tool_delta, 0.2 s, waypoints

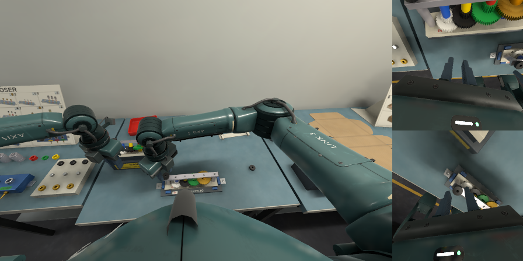R -112 437 229, 0 100 0, 57 0 82, 32. L -292 420 255, 0 100 0, 97 0 -23, 21. Base. Camera 542, 0 70 72, 100 0 0

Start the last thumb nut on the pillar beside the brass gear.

R478524478500500507508 L500500500 B500500500
